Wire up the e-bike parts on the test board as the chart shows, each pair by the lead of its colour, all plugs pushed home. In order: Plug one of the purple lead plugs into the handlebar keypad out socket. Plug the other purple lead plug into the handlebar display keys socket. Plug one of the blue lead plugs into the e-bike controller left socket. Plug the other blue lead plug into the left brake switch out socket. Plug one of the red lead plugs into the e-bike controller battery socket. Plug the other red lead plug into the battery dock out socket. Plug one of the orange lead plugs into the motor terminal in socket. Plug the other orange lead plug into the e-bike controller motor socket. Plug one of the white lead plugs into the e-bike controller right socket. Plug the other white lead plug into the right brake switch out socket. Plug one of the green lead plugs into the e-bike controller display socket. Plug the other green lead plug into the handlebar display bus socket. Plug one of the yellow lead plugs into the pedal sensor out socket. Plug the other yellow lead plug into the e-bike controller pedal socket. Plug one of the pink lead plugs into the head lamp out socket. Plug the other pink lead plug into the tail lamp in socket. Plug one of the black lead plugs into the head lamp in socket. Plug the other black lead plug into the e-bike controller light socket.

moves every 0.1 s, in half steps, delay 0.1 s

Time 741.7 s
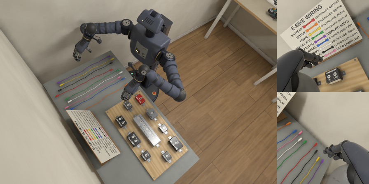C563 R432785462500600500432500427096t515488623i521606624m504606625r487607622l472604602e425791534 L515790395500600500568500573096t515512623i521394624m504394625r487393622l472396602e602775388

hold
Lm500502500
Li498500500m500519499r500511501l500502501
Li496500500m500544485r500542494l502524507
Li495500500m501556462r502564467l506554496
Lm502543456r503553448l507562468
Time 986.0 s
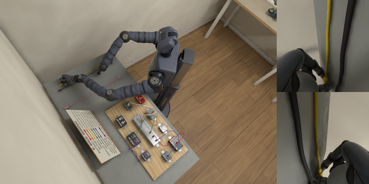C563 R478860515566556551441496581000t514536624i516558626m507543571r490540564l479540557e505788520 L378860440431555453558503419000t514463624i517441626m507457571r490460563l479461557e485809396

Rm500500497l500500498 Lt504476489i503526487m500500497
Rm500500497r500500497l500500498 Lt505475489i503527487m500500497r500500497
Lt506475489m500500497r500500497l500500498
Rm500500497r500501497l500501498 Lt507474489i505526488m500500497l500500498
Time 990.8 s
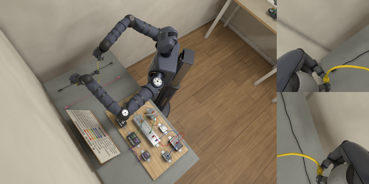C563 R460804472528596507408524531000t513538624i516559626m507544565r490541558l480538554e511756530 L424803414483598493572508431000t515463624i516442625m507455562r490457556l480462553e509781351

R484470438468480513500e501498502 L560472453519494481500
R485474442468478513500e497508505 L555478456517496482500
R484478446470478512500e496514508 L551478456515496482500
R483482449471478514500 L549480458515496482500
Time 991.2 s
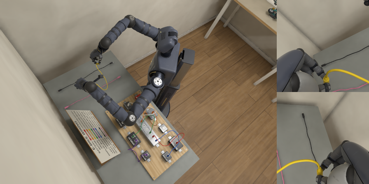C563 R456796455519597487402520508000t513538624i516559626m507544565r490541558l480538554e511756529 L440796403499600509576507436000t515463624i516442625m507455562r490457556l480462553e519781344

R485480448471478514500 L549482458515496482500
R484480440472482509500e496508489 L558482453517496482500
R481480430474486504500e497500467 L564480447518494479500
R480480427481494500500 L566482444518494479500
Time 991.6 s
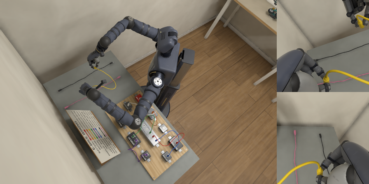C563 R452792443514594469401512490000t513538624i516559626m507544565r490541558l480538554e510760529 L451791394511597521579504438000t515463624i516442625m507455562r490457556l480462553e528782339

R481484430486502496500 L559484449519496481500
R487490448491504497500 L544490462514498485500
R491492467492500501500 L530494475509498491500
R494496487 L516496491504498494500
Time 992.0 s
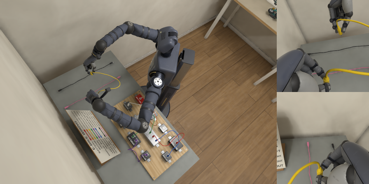C563 R448789428516590460402512487000t513538624i516559626m507544565r490541558l480538554e509761516 L464788384522591534581502442000t515463624i516442625m507455562r490457556l480462553e538784334

R497498499
hold
hold
hold
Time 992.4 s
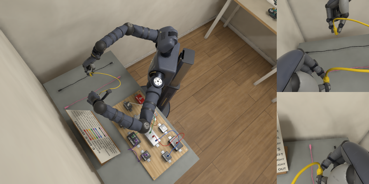C563 R447788426516589458402511486000t513538624i516559626m507544565r490541558l480538554e509761515 L466787383524590536582501442000t515463624i516442625m507455562r490457556l480462553e539784334

B500500504
B500500513
B500500525
R503500497 B500500536
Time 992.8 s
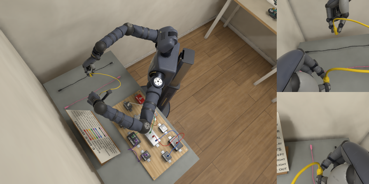C563 R448788424516589458402511485000t513538624i516559626m507544565r490541558l480538554e509761514 L467787381524590536582500443000t515463624i516442625m507455562r490457556l480462553e541784333

R503500495 L503500495 B500500546
B500500555
B500500563
R502500499 L502500499 B500500569
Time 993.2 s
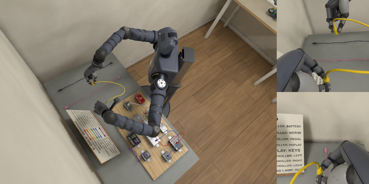C563 R454788405522589460405511472000t513538624i516559626m507544565r490541558l480538554e503761502 L479788365519590539589500455000t515463624i516442625m507455562r490457556l480462553e559784328

B500500574
R504498499 B500500578
R502498499 B500500580
L503498501 B500500580
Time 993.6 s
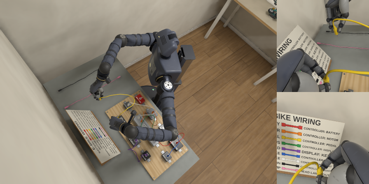C563 R470788377530589466413511452000t513538624i516559626m507544565r490541558l480538554e497761482 L503788343510590542597501475000t515463624i516442625m507455562r490457556l480462553e589784323

B500500579
B500500576
B500500572
B500500566
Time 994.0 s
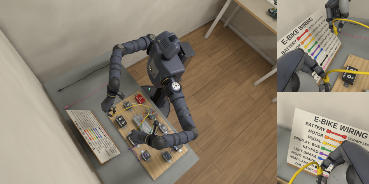C563 R494788350537589474427511433000t513538624i516559626m507544565r490541558l480538554e495761459 L534788325500590543600501498000t515463624i516442625m507455562r490457556l480462553e622784327

B500500558
B500500549
L497500503 B500500540
R497500503 B500500530
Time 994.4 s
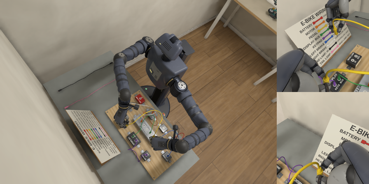C563 R516788335541589481440511421000t513538624i516559626m507544565r490541558l480538554e498761442 L560788317492590543599501516000t515463624i516442625m507455562r490457556l480462553e646784334

L496500501 B500500518
B499500508
R495500504 L494498502 B491500503
B477500504
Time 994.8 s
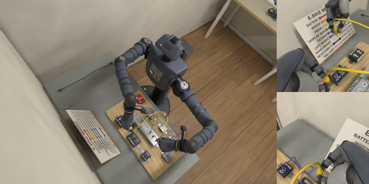C563 R524788330542589484444511418000t513538624i516559626m507544565r490541558l480538554e499761436 L569788315490590542598501522000t515463624i516442625m507455562r490457556l480462553e654784338

B462500507
R513492508498500501500 B451500510
L513494508 B445499512
B445499513
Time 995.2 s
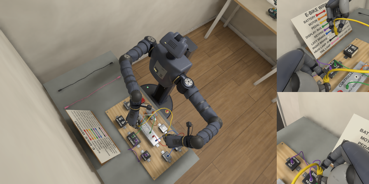C563 R537788338543589484446511417000t513538624i516559626m507544565r490541558l480538554e511762443 L582788323490590542597500524000t515463624i516442625m507455562r490457556l480462553e667784347

B450500510
B461500506
B475500505
hold
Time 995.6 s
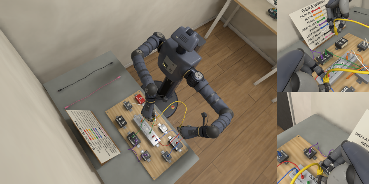C563 R559788349543589485448510415000t513538624i516559626m507544565r490541558l480538554e528762453 L604787336488590541596501527000t515463624i516442625m507455562r490457556l480462553e688784362

hold
hold
hold
R504496505
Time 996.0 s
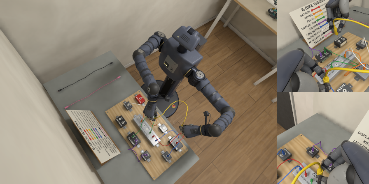C563 R560788350543589485449511415000t513538624i516559626m507544565r490541558l480538554e531762454 L606788337488590541596501527000t515463624i516442625m507455562r490457556l480462553e691784364

hold
hold
hold
hold
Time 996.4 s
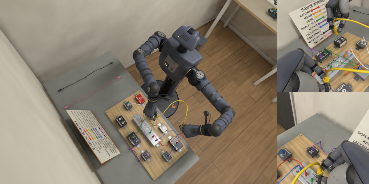C563 R561788350543589485449511415000t513538624i516559626m507544565r490541558l480538554e530761454 L607787338488590541596501527000t515463624i516442625m507455562r490457556l480462553e690784364

hold
hold
hold
hold
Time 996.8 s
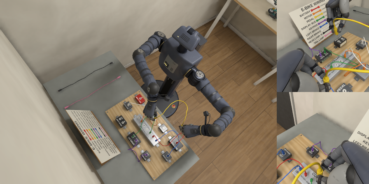C563 R561788350543589485449511415000t513538624i516559626m507544565r490541558l480538554e530761454 L606788337488590541596501527000t515463624i516442625m507455562r490457556l480462553e690784364

R497518499497498499500e492504503 L492520507503500501500
R494540496495498497500e483516506 L484540514504500501500
R492562494494496496500e476534504 L477562520506498500500
R491576492492494494500e472546503 L472578522509498501500
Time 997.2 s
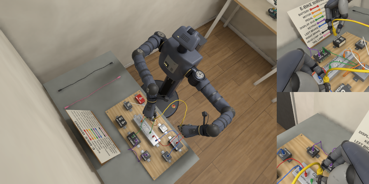C563 R560792350544588484450510414000t513538624i516559626m507544565r490541558l480538554e529763455 L605792339488589543596500527000t515463624i516442625m507455562r490457556l480462553e691785364

R489582493492494494500 L472586524509498503500
R492584494492494494500 L474588523509498503500
R492582496492494494500 L476588523509498503500
R492582496492494494500 L478588522509498503500
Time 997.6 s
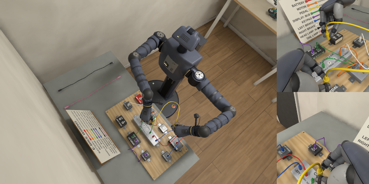C563 R559809348548586481454507411000t513538624i516559626m507544565r490541558l480538554e523774456 L599809344486586549596500528000t515463624i516442625m507455562r490457556l480462553e695786367

R493584498492496496500e484552509 L479588520507498502500
R494582500492496496500e487548506 L483588518505498503500
R496572501 L488580515503500501500
R499560503 L493566511
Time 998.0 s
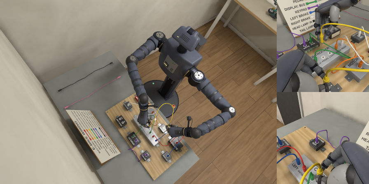C563 R557827347552583479458503409000t513538624i516559626m507544565r490541558l480538554e520786458 L594828348484583553596500529000t515463624i516442625m507455562r490457556l480462553e695787367

R499544503 L494548508
R499528503 L497532505
R499514503 L501516502
L501504502
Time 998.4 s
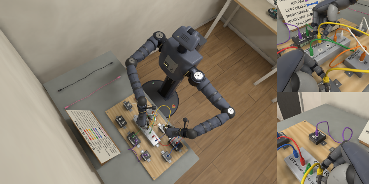C563 R557836347552583478458503409000t513538624i516559626m507544565r490541558l480538554e519792458 L593839350484583554596499529000t515463624i516442625m507455562r490457556l480462553e693788366

hold
hold
hold
hold
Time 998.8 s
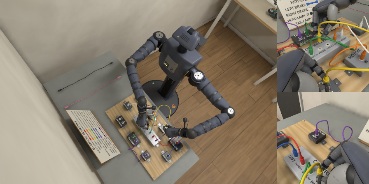C563 R557837348552583478458503409000t513538624i516559626m507544565r490541558l480538554e519792458 L593840350484583554596500529000t515463624i516442625m507455562r490457556l480462553e693788366

R500510500498500501500 L500508500
R500520500496500501500 L500518500
R501524502496500501500e499528503 L500524500
R500522500496500501500e501530502 L500522500500498500500
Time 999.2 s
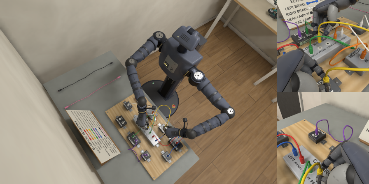C563 R557840348552583477458501409000t513538624i516559626m507544565r490541558l480538554e519793458 L593842350484583554596500529000t515463624i516442625m507455562r490457556l480462553e693788365

R498520501 L498518501
R498514501 L498514501
R500512500 L500512500
R500510500 L500510500
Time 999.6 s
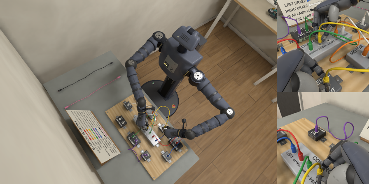C563 R557843348551583476458500409000t513538624i516559626m507544565r490541558l480538554e519798459 L593846350484583554595500530000t515463624i516442625m507455562r490457556l480462553e692788365

L501508502
hold
R500506500
hold
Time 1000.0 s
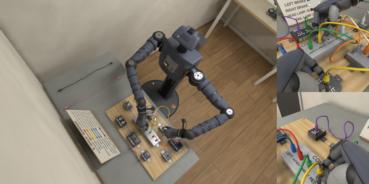C563 R557844348551582475458499409000t514537624i516558626m507544565r490541558l480538554e519799459 L593847350483583553595500530000t516463624i516442625m507455562r490457556l480462553e692788365

R500506500
R500512500 L500510500
R500516500 L500516500
R500522500 L500520500
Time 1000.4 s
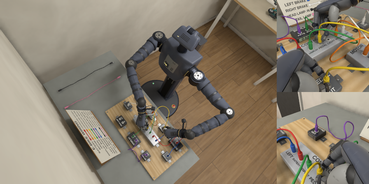C563 R557844348551582475458499409000t514537624i516558626m507544565r490541558l480538554e519799459 L593847350483583553595500530000t516463624i516442625m507455562r490457556l480462553e692788365

R500522500 L503522501
R500524500 L503524501
R502528499 L501526502
R502530499 L501528502
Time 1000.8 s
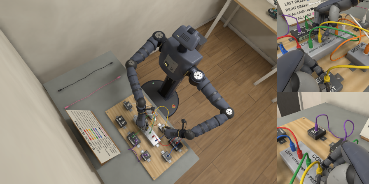C563 R557846348551582475458498409000t515537624i516558626m507544565r490541558l480538554e520800459 L593849350482583553595501530000t518463624i516442625m507455562r490457556l480462553e692789365

R502530499 L501530502
hold
hold
R501518497 L501514502
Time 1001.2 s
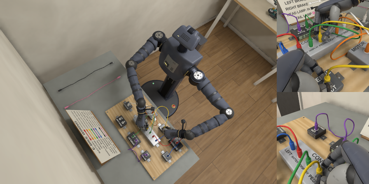C563 R557847348551582474458498409000t516538624i516559626m507544565r490541558l480538554e520801459 L593850350482583553595501530000t519464624i516443624m507455562r490457556l480462553e691789364

R501508497 L501506502
R502502499 L501502502
R502498499 L501496502
R502498499
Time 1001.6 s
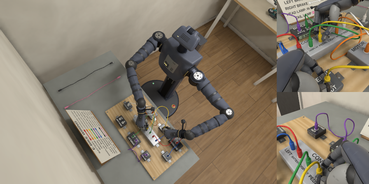C563 R557847348551582475458499409000t516537624i516558626m507544565r490541558l480538554e520801459 L593850350483583553595500530000t519464624i516443624m507455562r490457556l480462553e692789365

R502498499 L499496504
hold
hold
Rt502511496i503485494m500500508r500500506l499501505 Lt500488496i503513495m500502508r500502507l499499505
Rt500490501i499507499 Lt497509501i499492501m499502508
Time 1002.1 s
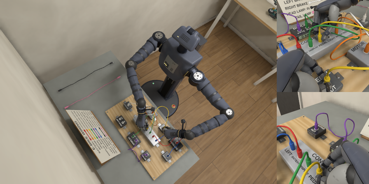C563 R557847348551583476458499409000t515537624i516558626m507544565r490541558l480538554e520800459 L593849350484583553595500530000t517463624i516442625m507455562r490457556l480462553e692789365

Rt500489501i499508499r500500505 Lt497510500i499491501
Rt500489501i499509499r500500502 Lt496511500i498490501m500500503l500499503
Rt500496500i499505500m499500502r500500502 L500500500t499505500i499496500m500500502r500500502
Rt500501499i500500501 Lt500499500i500501500m500500502r500500502
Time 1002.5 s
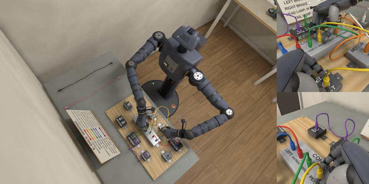C563 R557847347551582476458499409012t515528625i515565625m507544573r490540564l478539559e520800459 L593849350484583554595500530012t515472624i515434626m506457570r490459563l478461559e692789365

Rt500503500 Lm500500502r500500502
Rt500502500i500498500 Lm500500502
R499498503 L500498500m500500502r500501501
R495484504 L501482496r500501501
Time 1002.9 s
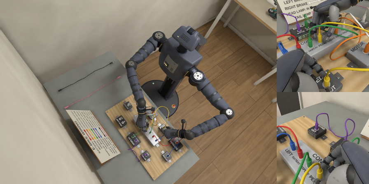C563 R557847347551583476458499409011t515528624i515566626m506543574r490540566l479539559e520800459 L593849350484583554595500530011t515471624i515435626m507457572r490459565l478461560e692789365

R491466503 L503458491
R487444504502502499500 L506432485498502501500
R485430507504504501500e489450504 L505412484494504502500
R486420509509508503500 L504402482490506501500
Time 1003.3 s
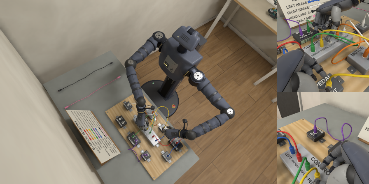C563 R555840348551583476457500410011t515529624i515565625m506543574r490540566l479539559e518797460 L593841348484583553596500529010t515471624i515435626m506457574r490460566l478461560e693788365

R486420509515512506500 L505398484484506503500
R487420506519514506500 L497398486482508504500
R488422508521516506500 L490400489482508502500
R490420514521516506500 L476402491482508502500
